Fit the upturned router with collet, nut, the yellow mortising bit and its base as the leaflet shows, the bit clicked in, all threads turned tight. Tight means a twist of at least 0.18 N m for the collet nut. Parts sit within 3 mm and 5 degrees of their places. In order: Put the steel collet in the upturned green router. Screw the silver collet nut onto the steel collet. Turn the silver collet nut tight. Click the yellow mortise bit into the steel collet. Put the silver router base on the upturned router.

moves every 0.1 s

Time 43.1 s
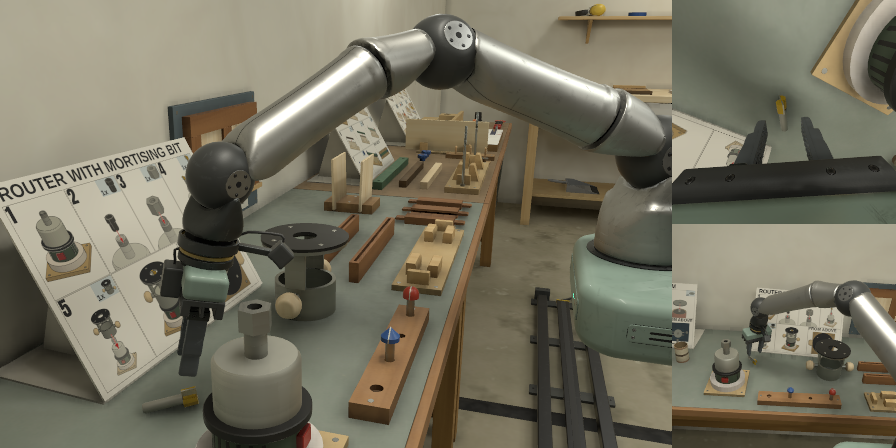C517 R457594420479598494527500404041e538502473

R498513502
hold
R500500500
hold
R500502500
R500510500e498506502
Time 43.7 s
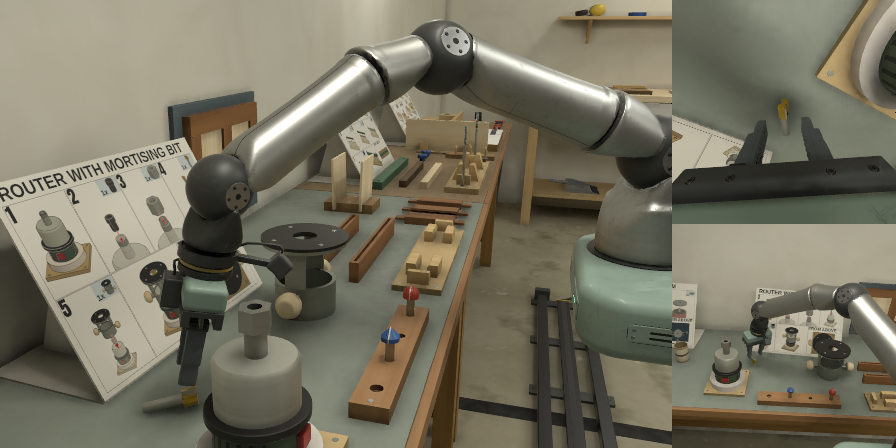C517 R457596421478597494527500404041e537504473

R500519500e496511501
R500524500e496513500
R500522500
R500513500
R500504500
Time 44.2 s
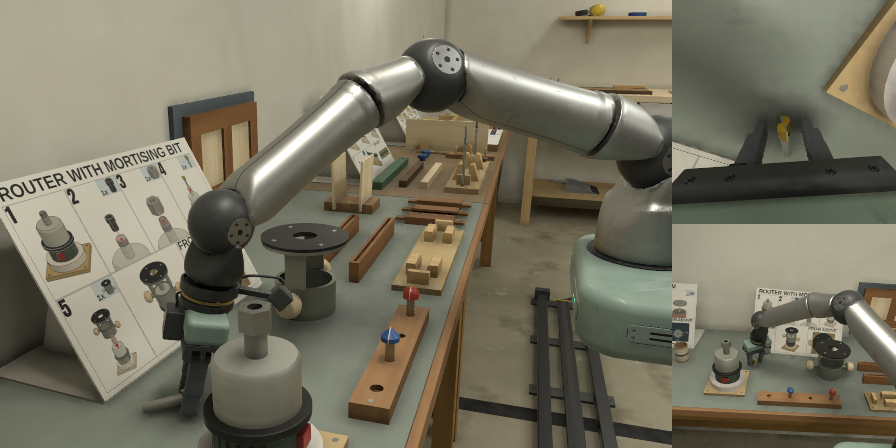C517 R457606421479597494526500404041e535510473

hold
R500500500500500500468
hold
hold
hold
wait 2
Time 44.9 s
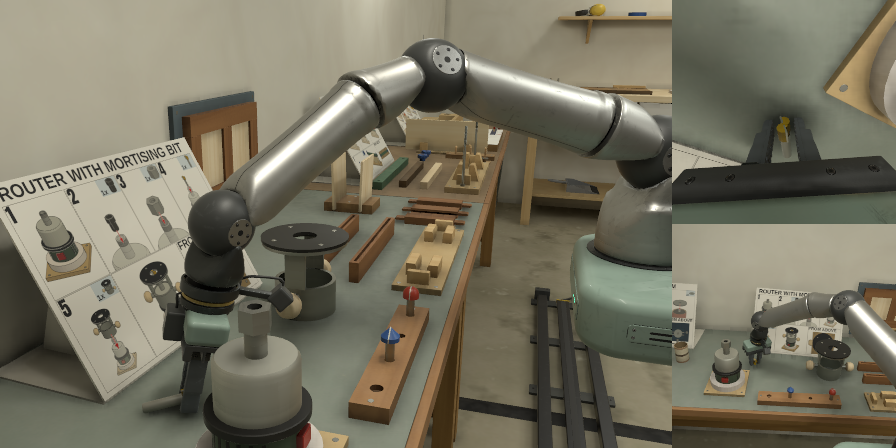C517 R457606421478597494526500404024e535510473

R500485500
R501471499501499501500
R501465499505493503500
R501466499510485506500
R501463499517478508500
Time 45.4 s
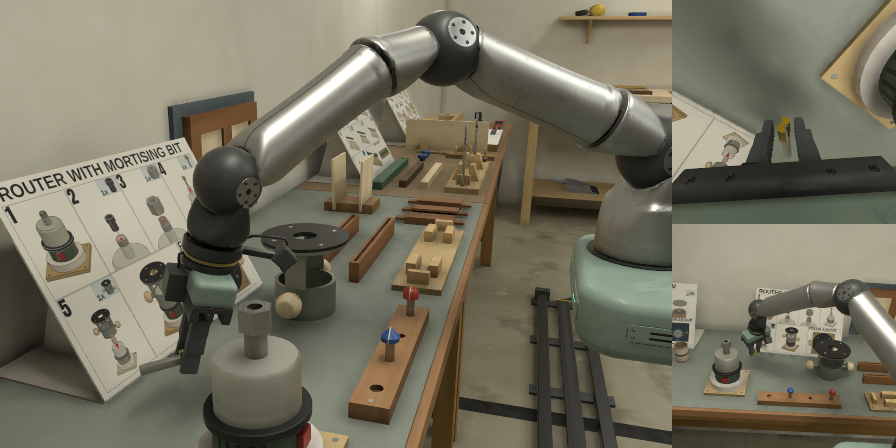C517 R457591421472596501541512410024e539501472

R502460498522473509500
R503459497525472508500
R503457496526472506500
R505458494527473504500e514485483
R507461491528474503500
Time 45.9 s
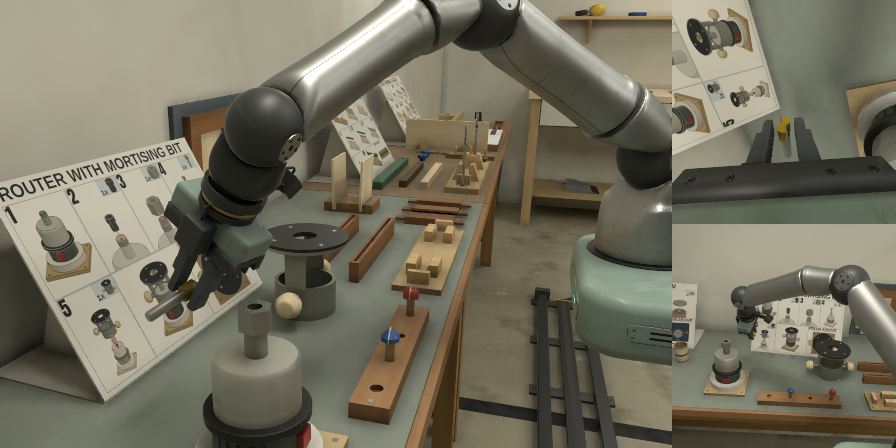C517 R459568418454585526575552459024e548489462

R510465488529475501500
R512467485531476500500
R514470481532477498500
R518474478532479497500
R520477476533481496500
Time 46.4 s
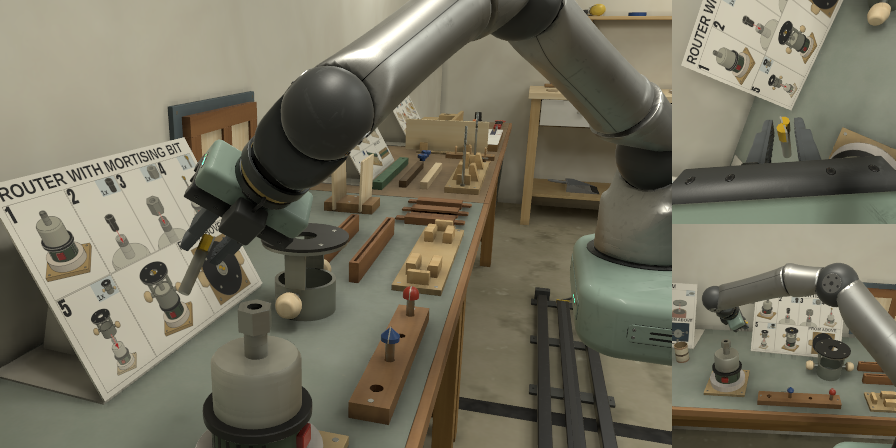C517 R467551408440565548580553528024e556486449

R522479474534483494500
R523481472535485492500
R523482472534486492500
R519485476531489492500
R515491482527492492500
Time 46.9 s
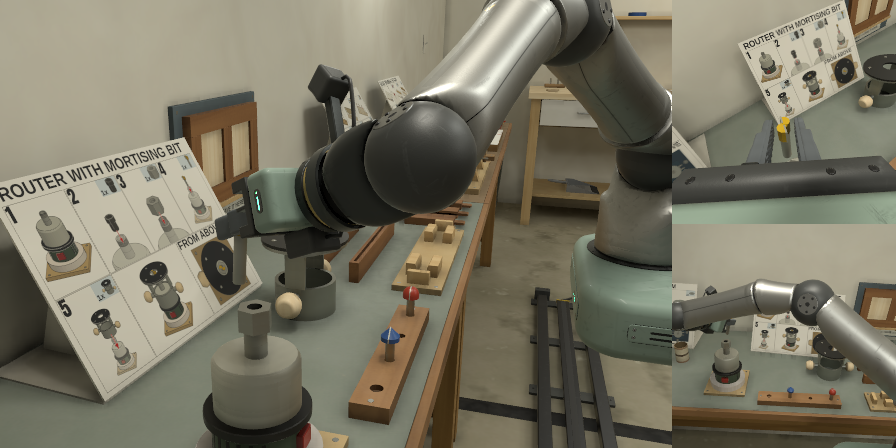C517 R479541394434539564572509569024e564493431

R510503488516495495500
R507510492
R503510496e497507498
R501506499
hold
